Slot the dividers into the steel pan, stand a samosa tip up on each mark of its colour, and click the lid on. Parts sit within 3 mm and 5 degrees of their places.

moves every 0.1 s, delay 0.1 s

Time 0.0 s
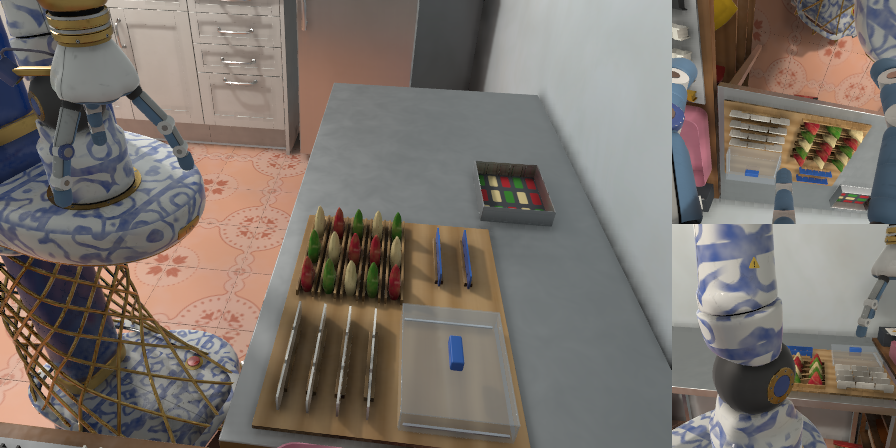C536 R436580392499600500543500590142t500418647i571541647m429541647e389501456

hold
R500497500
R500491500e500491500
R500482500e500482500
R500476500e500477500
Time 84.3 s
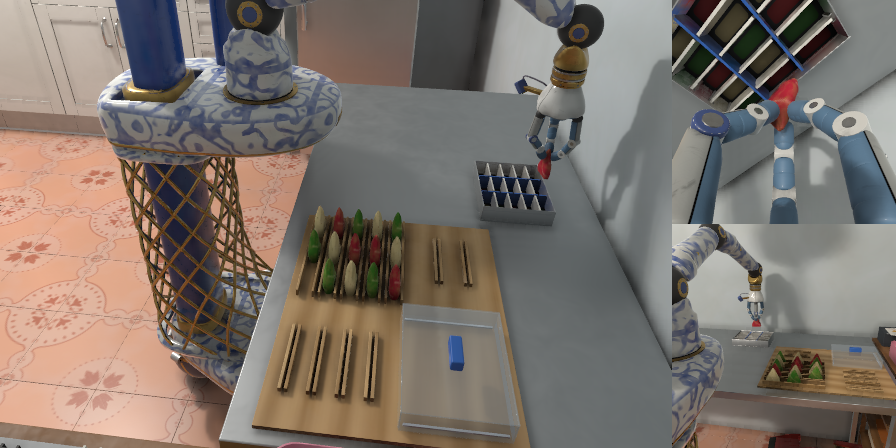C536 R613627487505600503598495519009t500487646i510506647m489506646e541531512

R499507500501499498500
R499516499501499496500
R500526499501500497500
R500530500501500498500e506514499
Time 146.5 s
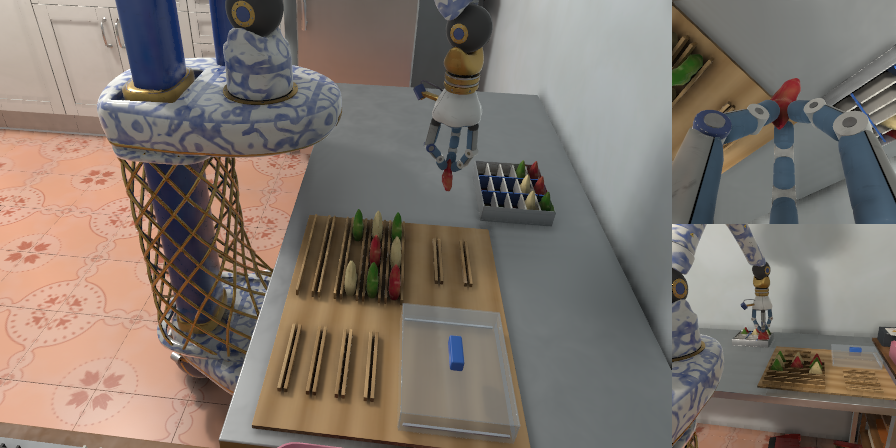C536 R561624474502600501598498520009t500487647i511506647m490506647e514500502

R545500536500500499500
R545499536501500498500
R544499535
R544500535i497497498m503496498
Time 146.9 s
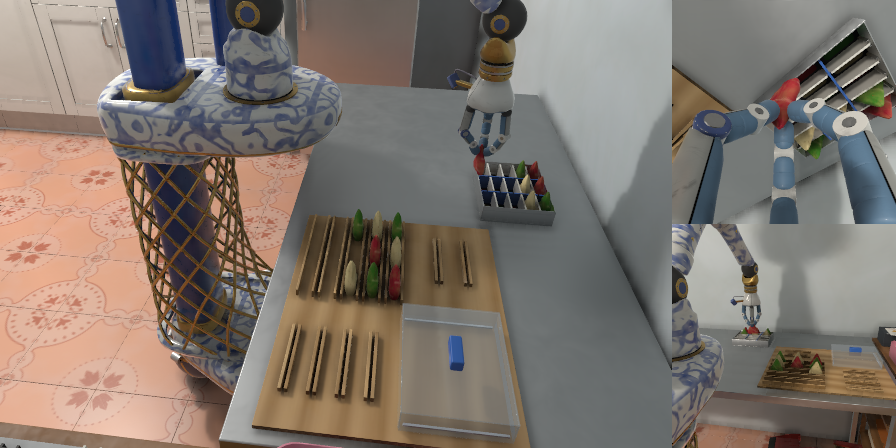C536 R580624489503600502598497520009t500487647i511506647m490506647e522506510

R544500535500500498500t500505498
R541501533
R529504523
R516508512
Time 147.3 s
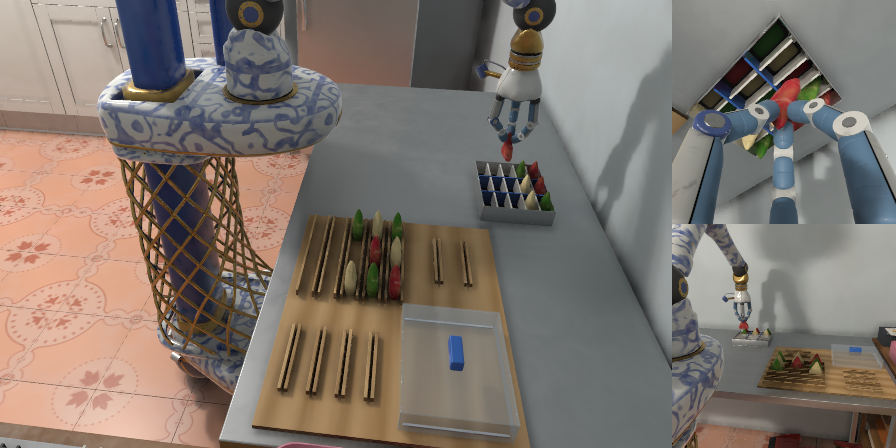C536 R598625502504600502598496520008t500487647i510506646m490505647e530514517

R506506504501500499500
R501503501
R500500500
hold
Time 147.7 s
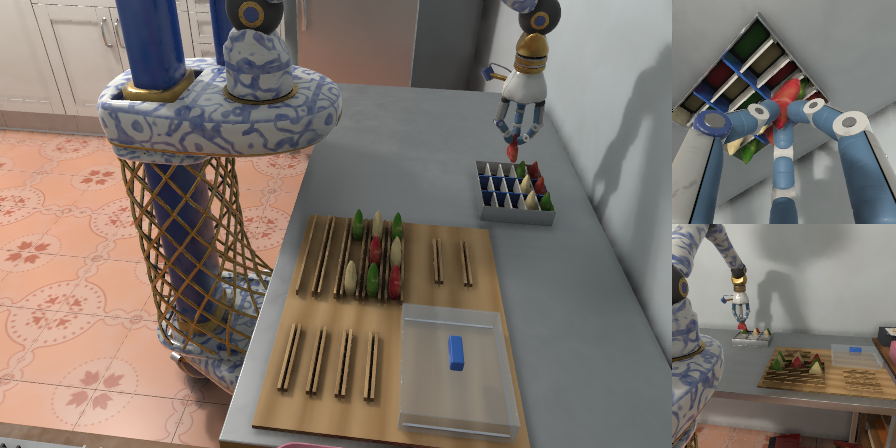C536 R601627504505600502598495520008t500487647i510506646m490505647e533517518

hold
hold
R500507500
R501516500
R501526500
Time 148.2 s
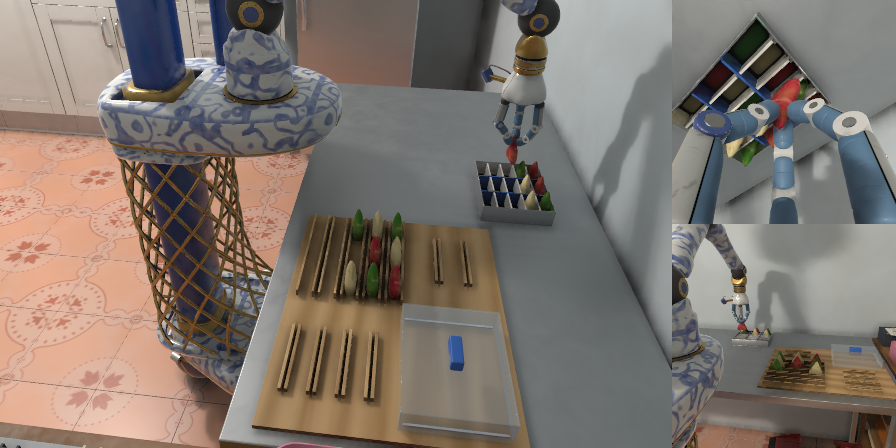C536 R601629505505600502598495520008t500487647i510506646m490505647e533518518

R501531500
R500528500
R500520500
R500512500
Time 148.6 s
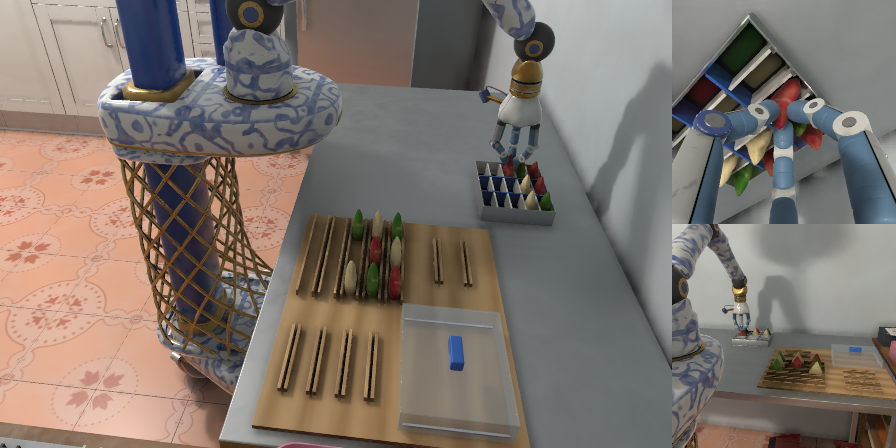C536 R601641505505600503598495520008t500487647i510506646m490505647e537524517

R500506500t500504498i498497498m502498498
R500502500t500501500i499499500m501499500
Rt500499500i501500500m499500500
Rt500498500i501501500m499501500
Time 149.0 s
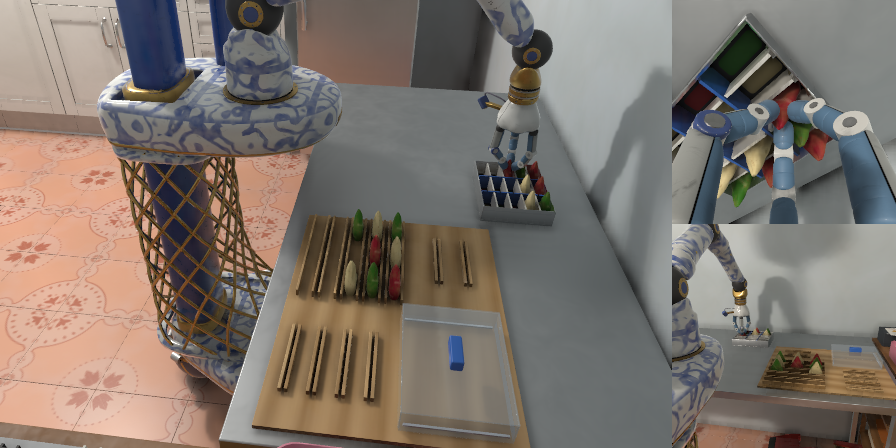C536 R601643505505600503598495520009t500487647i511506647m489506647e538526517

Rt500498500i502501500m498501500
Rt500498500i502501500
hold
Rm499501500
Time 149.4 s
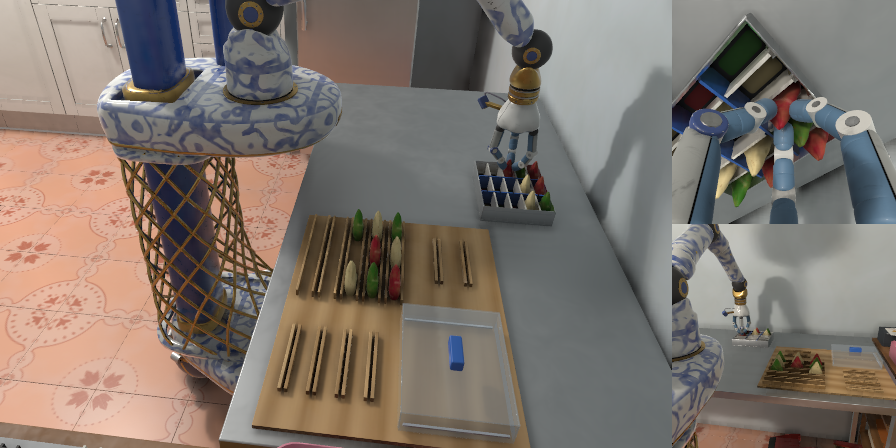C536 R601643505505600503598495520014t500484647i512507647m487507647e538526517

Rt500500499
hold
Rt500501500
hold
hold
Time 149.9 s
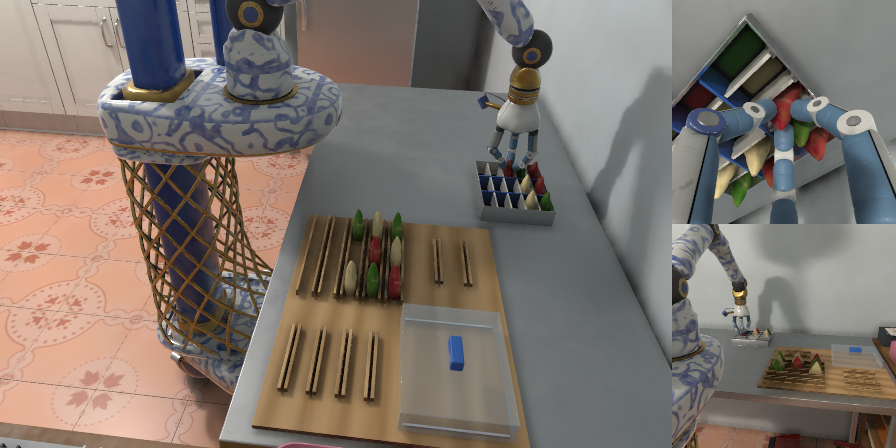C536 R601643505505600503598495520015t500484646i513508647m487508647e538526517

R499492500
R498483499
R492473496499499500500
R484469490t500498500i502501500m498501500
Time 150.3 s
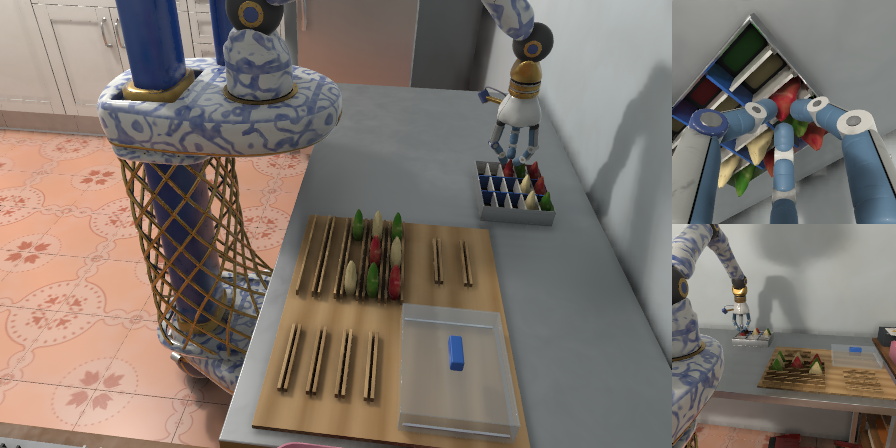C536 R601638504505600502598494520014t500485647i513508647m487508647e537524517

R470478482500500501500t500497500i503502500e481473496
R459492475m498501500
R453499472500500502500
R452500471
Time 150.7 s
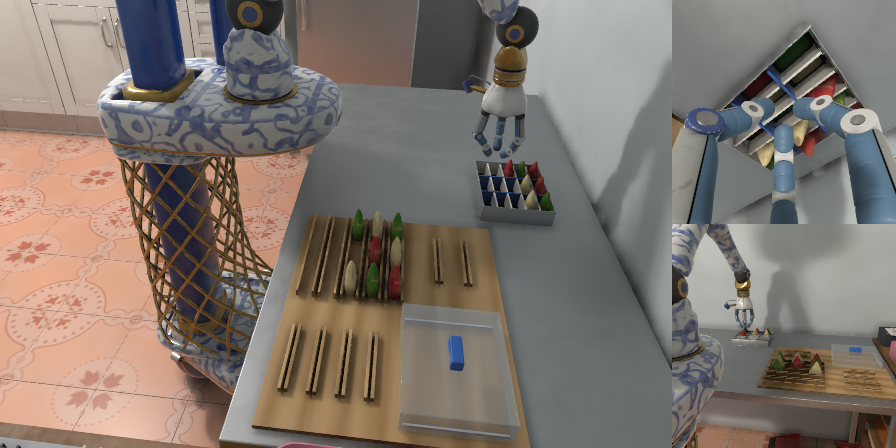C536 R587631496505600502598495521019t500482647i515509647m485509647e529513515

R452500471499500502500
R452500472
R453500472
R453500472
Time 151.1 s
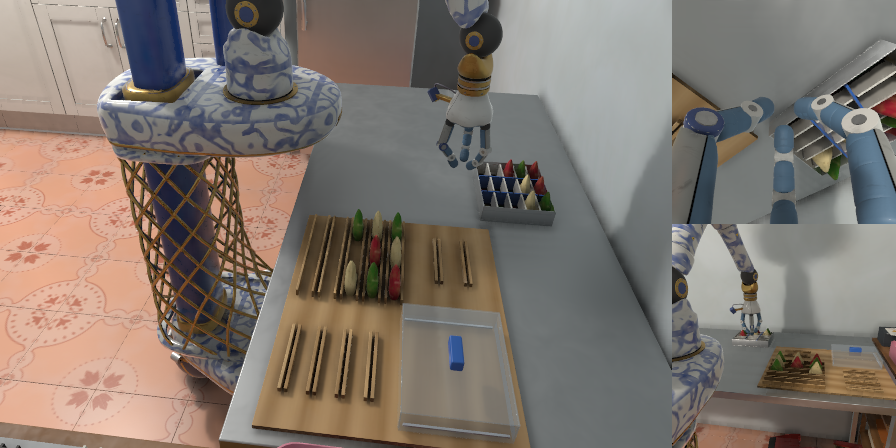C536 R567631485504600501598496521020t500482647i516509647m485509647e521505508

R452500471499500502500
R452500471
R452500472
R452500472500500502500
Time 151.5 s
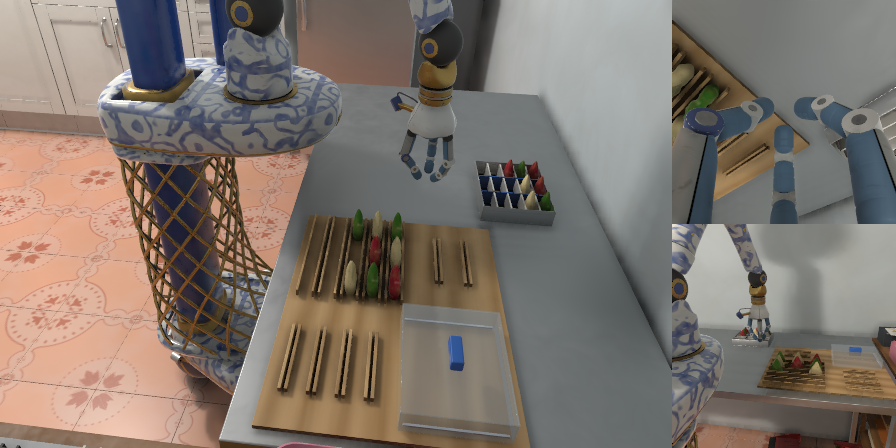C536 R547631473503600501598497521020t500482647i516509647m485509647e512500500

R452500472
R453500472499500502500
R454500472
R458501474
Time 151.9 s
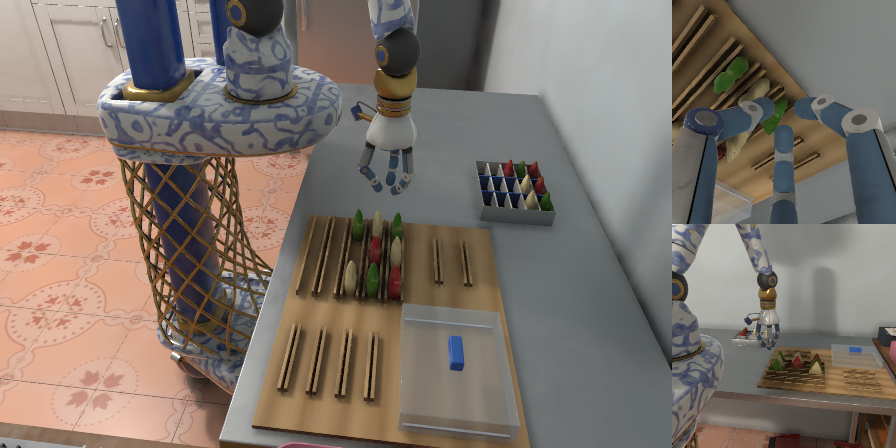C536 R526631461501600500598499521020t500482647i516509647m485509647e503497492

R470506482
R484510491
R494508497
hold
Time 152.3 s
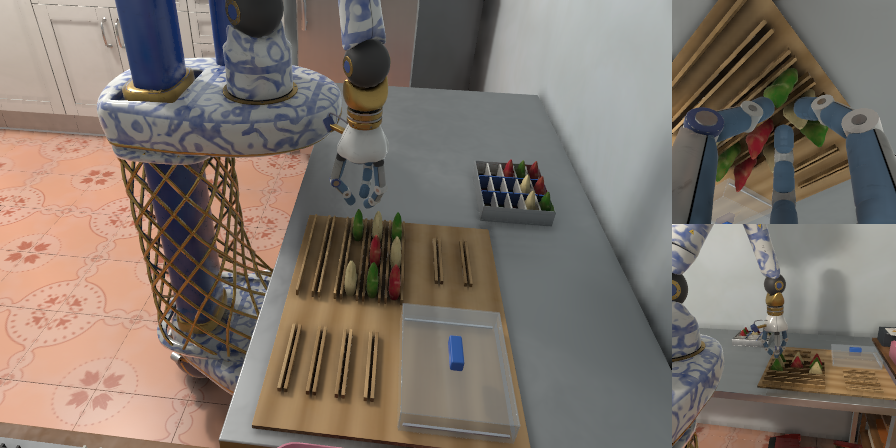C536 R515634455500600500598499521020t500482647i516509647m485509647e497497485

hold
hold
R501504499499500501500
R501509499
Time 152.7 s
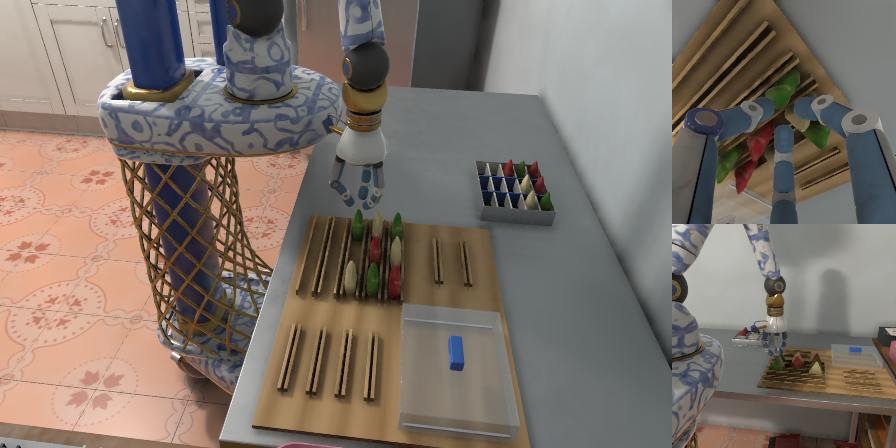C536 R515634455500600500598500521020t500482647i516509647m485509647e497497484

R501512500
R500513500
R500511500
R500509500t500504500i498498500m503498500
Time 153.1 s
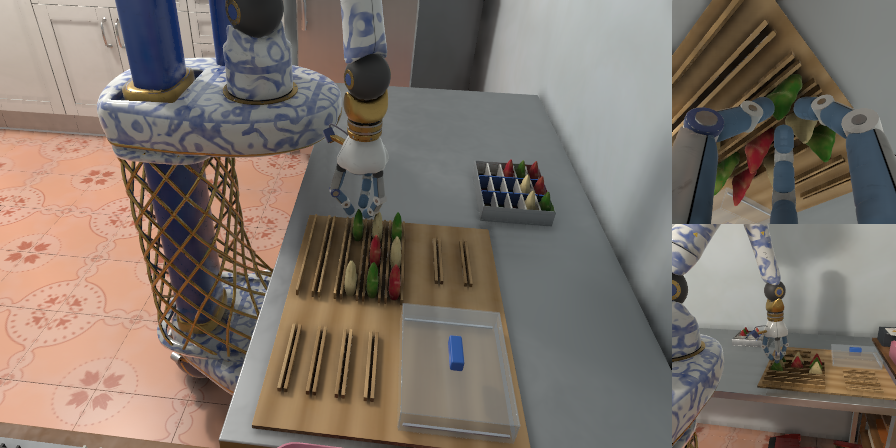C536 R515639454499600499598501521020t500482647i516509647m485509647e500501482

R500506500t500506500i496497500m505497500
R500504500
R500502500t500506500i495498500m505497500
Rt500501500i495498500m501499500
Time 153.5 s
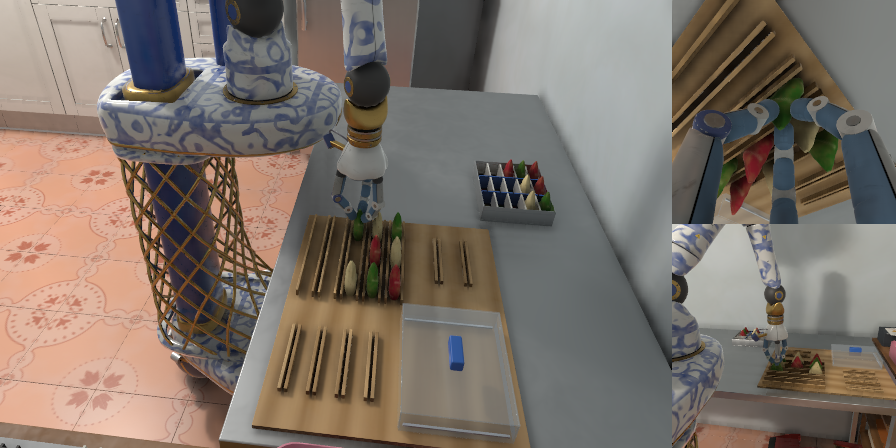C536 R516642454499600499598501521012t500487647i513507647m488507647e501502480

Rt500504498i496498498m505497497
Rt500505497i495497497m506496496
hold
Rt500504498i497498498m504497498
hold
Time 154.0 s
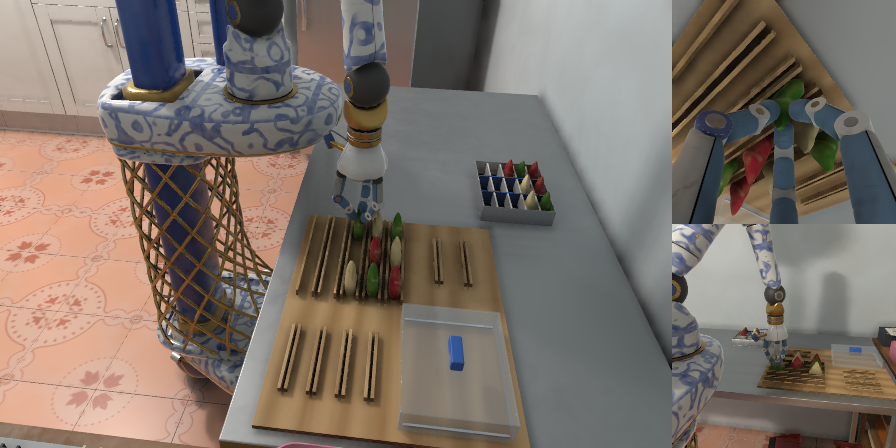C536 R516642454500600499598501521010t500487647i512507647m489506647e501503479

Ri497497498
R500499500
R500493500
R500484500i496497498m505497498
R501471501m505497497
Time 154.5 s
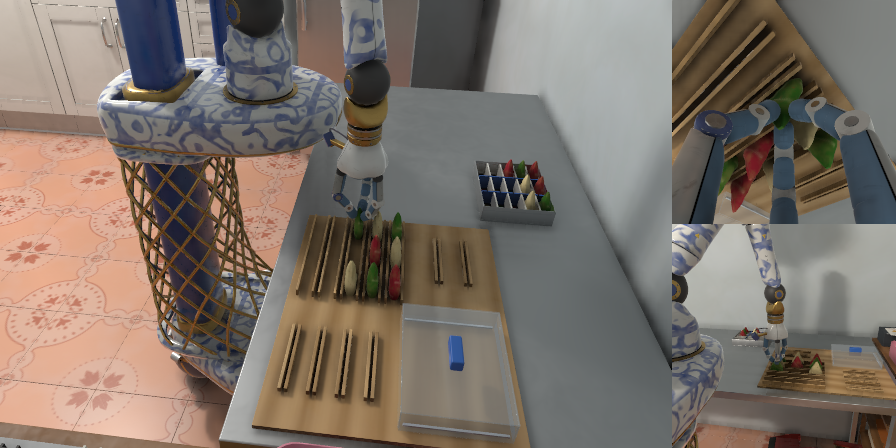C536 R516640454499600499598501521010t500487647i512506647m489506647e501502480

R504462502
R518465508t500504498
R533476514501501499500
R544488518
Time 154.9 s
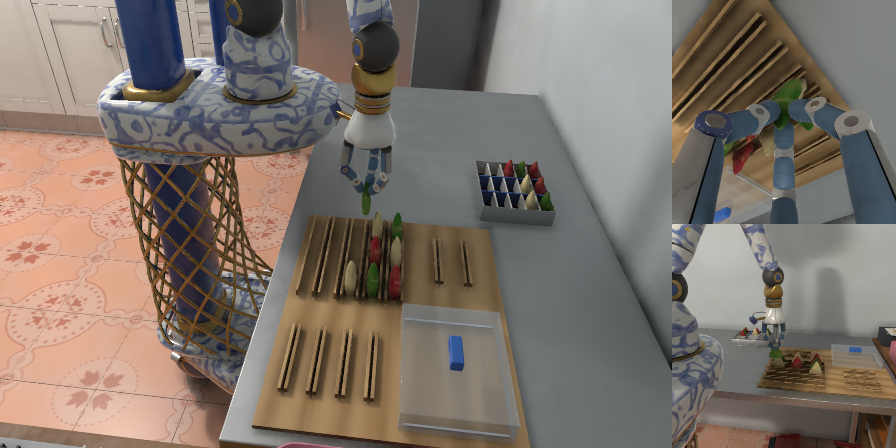C536 R520626457500600499598500521009t500487647i512506646m490506646e496494490

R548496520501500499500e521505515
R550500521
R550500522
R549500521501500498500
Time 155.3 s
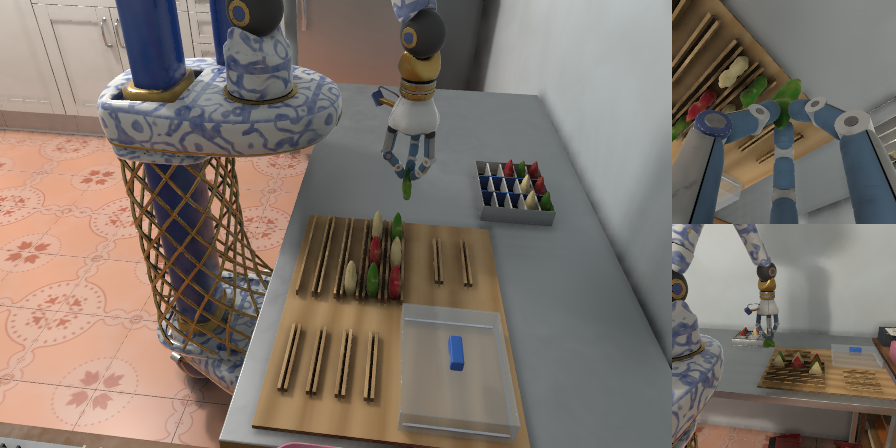C536 R541624465500600500598500520009t500487647i512506646m490506646e504495497

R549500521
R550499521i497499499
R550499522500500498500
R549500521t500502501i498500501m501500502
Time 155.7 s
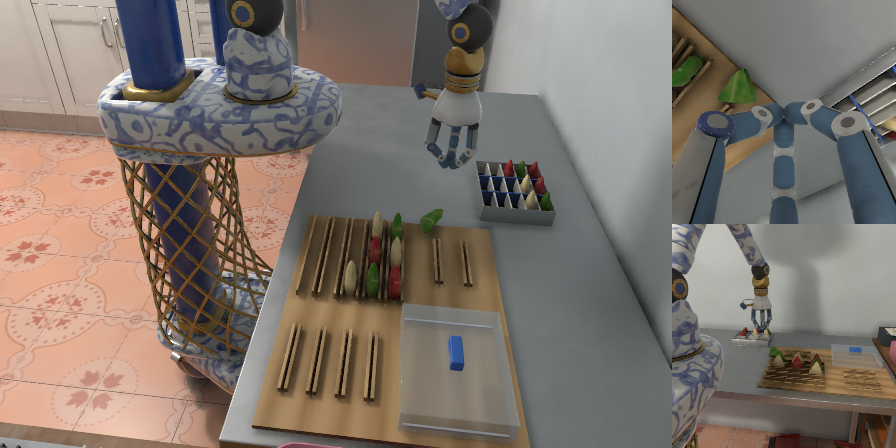C536 R562624474501600501598499520001t500491645i508504645m493504644e513500502

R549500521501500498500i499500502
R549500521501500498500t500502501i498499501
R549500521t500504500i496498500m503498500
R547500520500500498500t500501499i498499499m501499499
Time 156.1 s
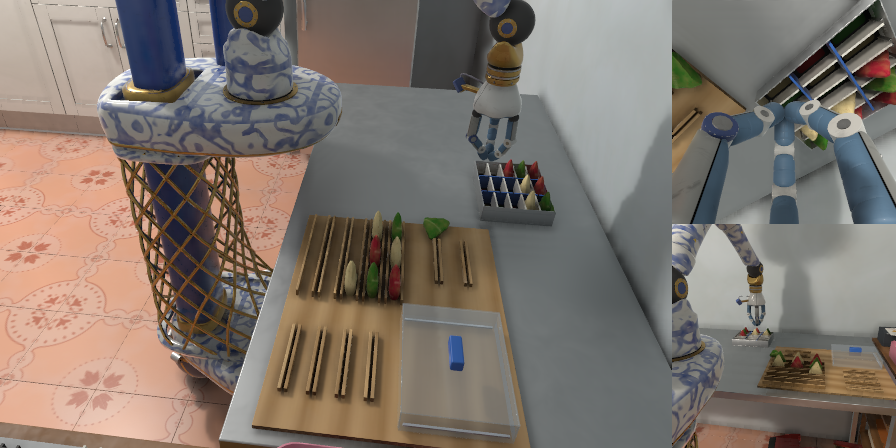C536 R582624482503600501598497520001t500492647i508504647m493504647e523507506

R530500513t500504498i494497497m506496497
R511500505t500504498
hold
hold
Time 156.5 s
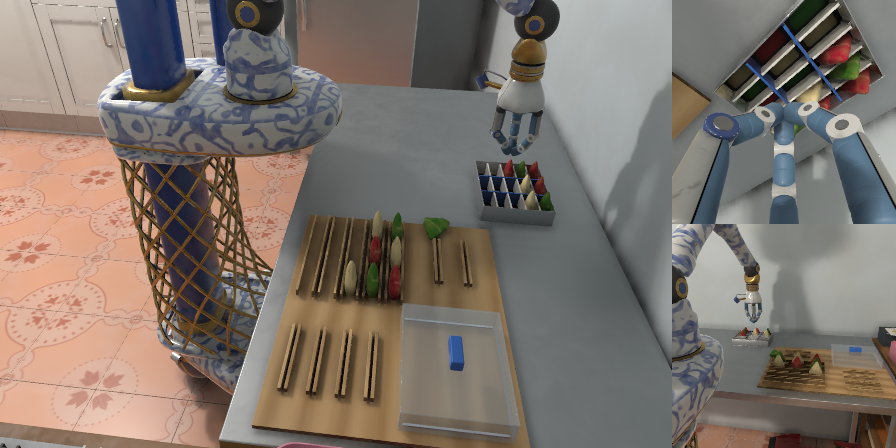C536 R593624487504600501598496520000t500492647i507504647m494504647e529513509

R500500500500500500500t500503499i496498498m504497498
Rt500491504i507504503m493504503
Rt500466508i524514507m472516507
Rt500446506i550529505m457525506
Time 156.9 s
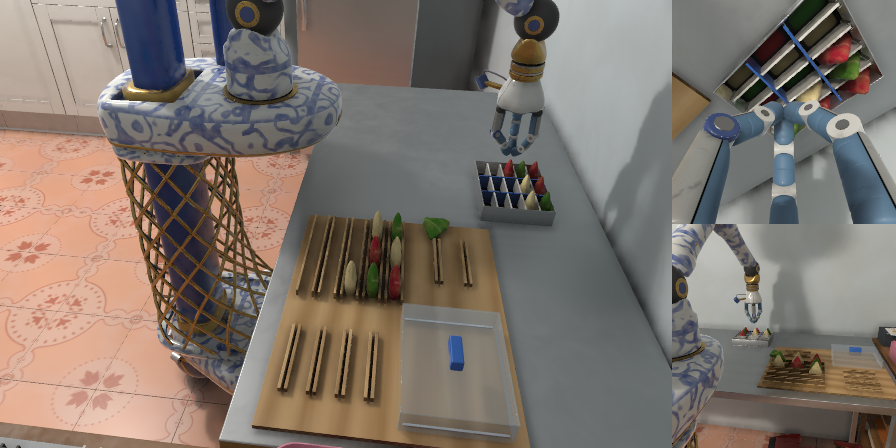C536 R593624487504600501598495520005t500489649i509505648m492505648e529513509

Rt500443499i554531499m446531499
Rt500461495i543525494m457525494
Rt500477494i525514493m472516493
Rt500485495
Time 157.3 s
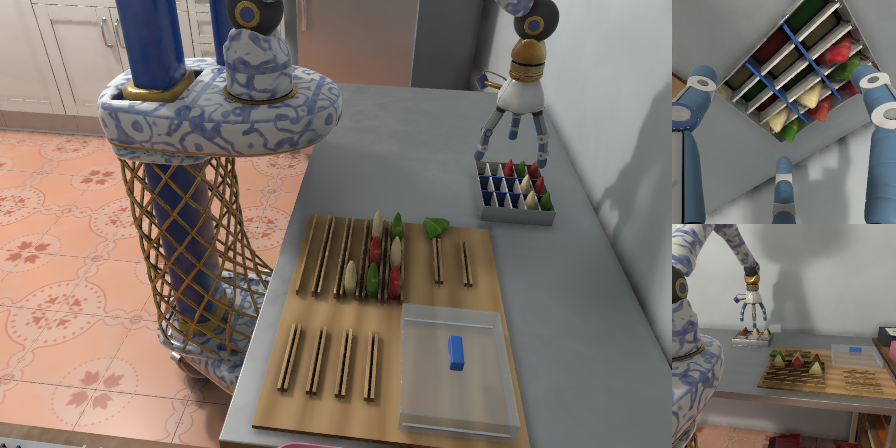C536 R593624487504600501598495520129t500428651i564537650m437536650e529513509

Rt500491496
R499500500500501500500t500500498i498499499m501499499
R496500497500505500500t500510499i493496499m507496499
R492500494500510500500t500513500i490495499m510495499
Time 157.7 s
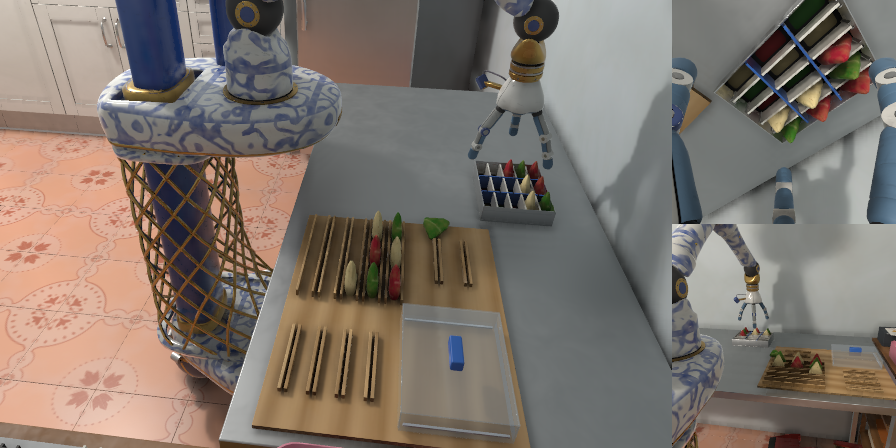C536 R593625487504600501598495519142t500419647i569539647m431540647e529513509

R489500491500515501500t500512499i491495499m509495499
R486501490501518501500t500508500i491495500m509495500
R485502490501520500500t500506500i490494500m510494500
R485501489500520500500t500504500i490494500m510494500
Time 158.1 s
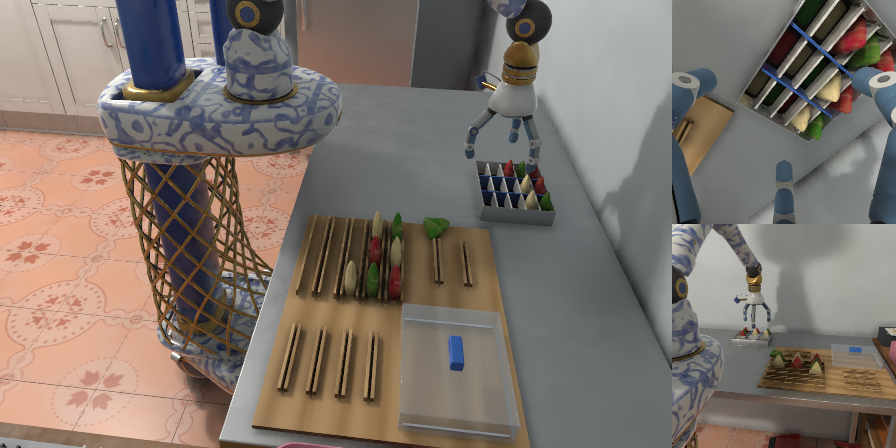C536 R588625483504600501600496496116t500434647i557533647m443533647e527512509

R485500489500520501500t500505500i490494500m510494500
R485501489500519501500t500506500i490494500m510494500
R485501489500519501500t500508500i490494500m510494500
R485501489500519500500t500508500i490494498m510494498
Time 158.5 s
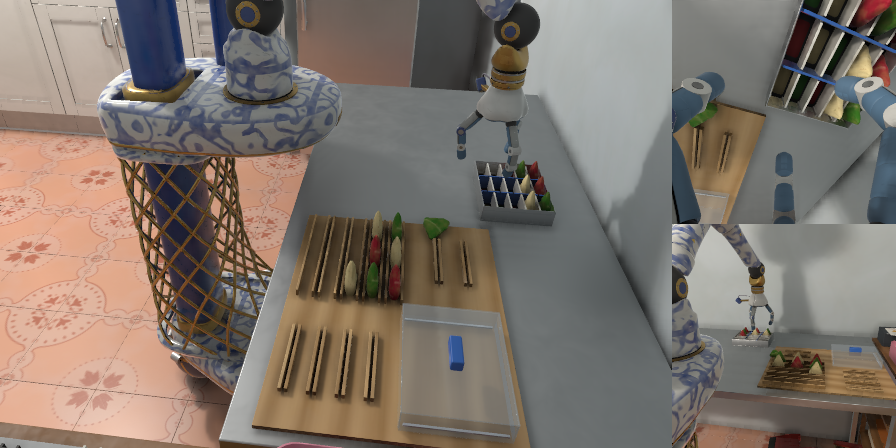C536 R581625478503600500595497468094t500440647i545526647m455526647e526510509

R485501489501520500500t500509500i490494494m510494494
R485501489501520501500t500509500i489494490m510494490
R485501489500520501500t500508500i495497494m505497494
R485501490500519501500t500510495i496498494m504498494
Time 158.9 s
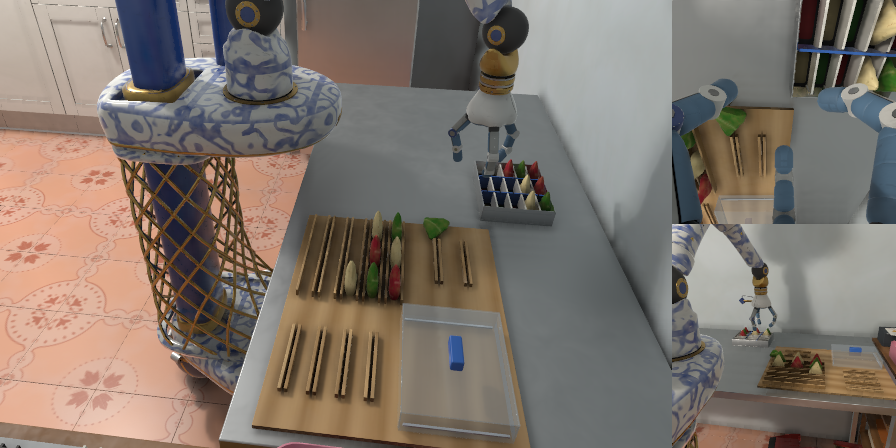C536 R575626474503600500581498442066t500451647i532518640m467519640e524508509

R485501489500519500500t500512491i498499496m502499496
R485501488500519500500t500511490i499500499m501499499
R485501489501520501500t500505499i495498497m505497497
R485501489501520501500t500499501i500500499m501500499
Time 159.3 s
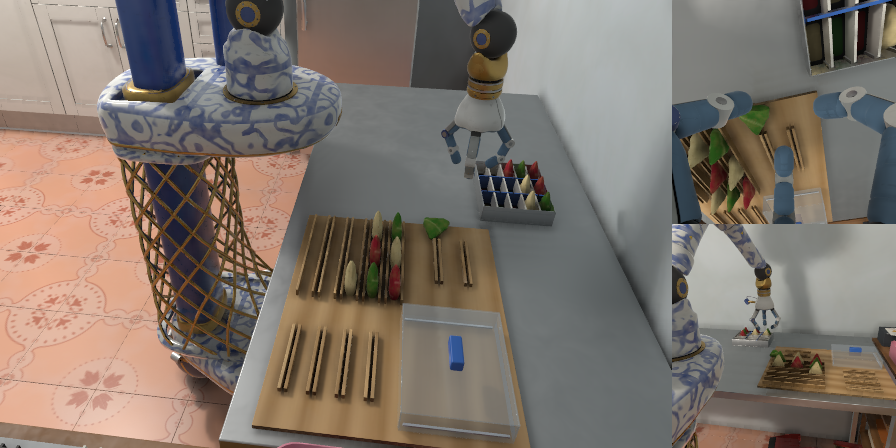C536 R569626469502600499562498421054t500465638i530517636m470517636e523507509

R485501489500519501500t500501498
R485501489500519500500t500502498i499499500m501499500
R485501490500520500500t500503498i497498499m503498499
R485501488500520501500t500501497i501500500m499500500
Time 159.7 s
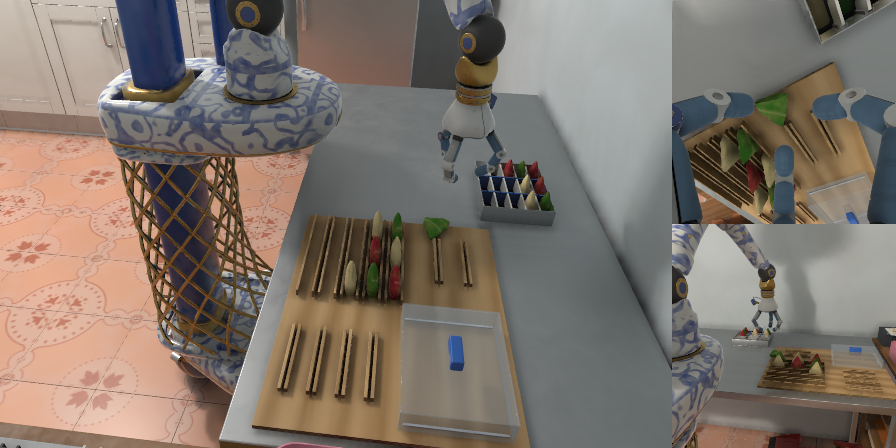C536 R562627465501600499536499407050t500465638i528516635m472516635e523507508

R485501489501519501500t500500497
R485503489501519501500
R486507490500519500500
R487514491500516500500
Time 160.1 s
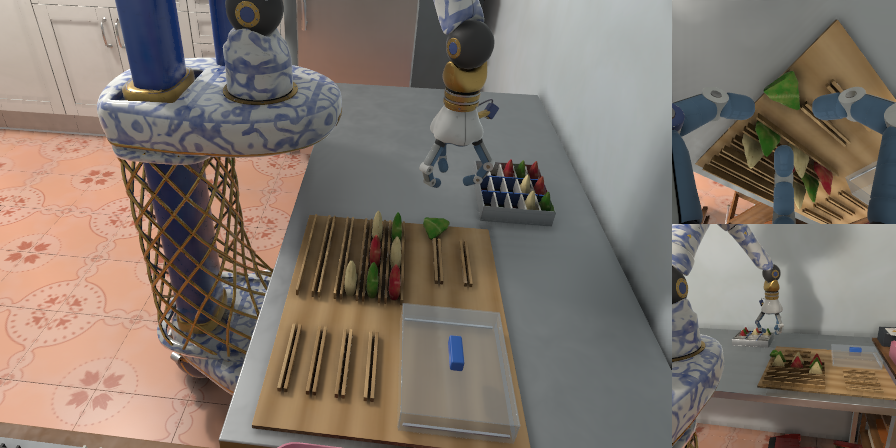C536 R556628460500600500508500400051t500466635i529516634m471517634e522507507

R492523494500510500500
R497529497
R500527500e514517494
R500521500e511514496
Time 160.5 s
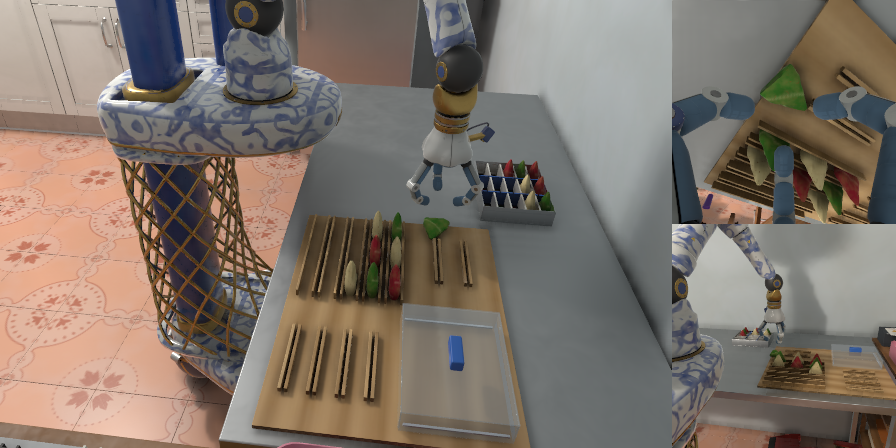C536 R553638458500600500496500400052t500466635i530517634m471517634e526511503

R500511500e505507498
Re501502499
hold
hold
R500501500
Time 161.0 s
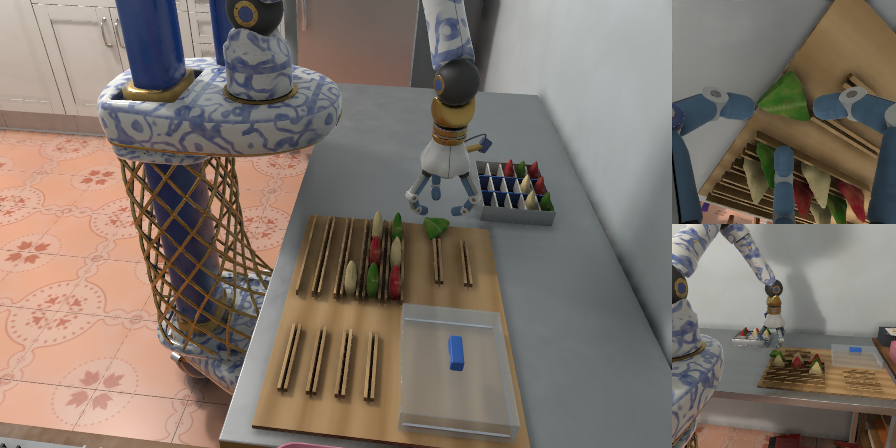C536 R553642458500600500496500400052t500466635i530517634m471517634e529515502

R500506500
R500512499500499501500
R500518499
R500521499
